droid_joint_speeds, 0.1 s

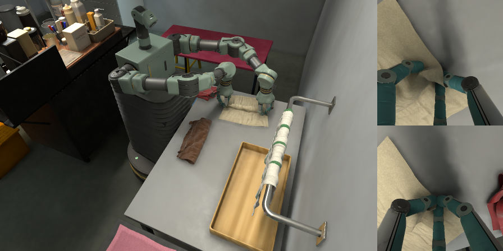R joints 100 -11 -104 78 -105 92 108, 436 156 796, 0 0 -100, -67 74 0, 1, tips 0 -14 145, 4 -2 147, -6 0 147. L joints 95 24 -102 59 -115 96 27, 657 221 796, 10 5 -99, 92 37 11, 24, tips 0 6 147, 36 -18 146, -12 -7 146. Torso joints 209. Base. Camera 935 -808 1769, -43 53 -73, 81 59 -4

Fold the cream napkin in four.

[0.00, 0.00, 0.00, 0.00, 0.00, 0.00, 0.00, 1.00, 0.000, 0.000, 0.000, 0.000, 0.000, 0.000, 0.000, 0.000, 0.000, -0.01, 0.01, 0.00, 0.02, -0.01, -0.01, 0.02, 0.86, 0.000, -0.015, 0.001, 0.000, 0.000, 0.000, 0.011, 0.005, 0.000, 0.000, 0.000, 0.000, 0.00]
